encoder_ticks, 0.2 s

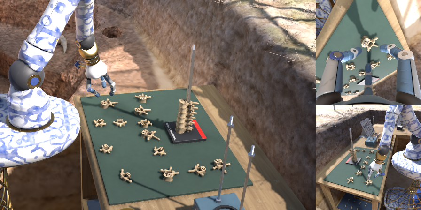R joints -25 31 28 130 -75 24 102, 358 283 89, 29 8 -95, 92 25 30, 54, tips 0 -26 147, 34 20 146, -34 19 147. Torso joints 575. Base. Camera 47 -1475 1110, 25 82 -52, 96 -26 6
1766,2403,2367,3522,1196,2324,3214,54,0,-26,147,34,20,146,-34,19,147,575,0,0,2048

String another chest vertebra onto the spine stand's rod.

1741,2428,2348,3520,1140,2317,3277,54,0,-26,146,34,20,146,-35,19,147,574,0,0,2048
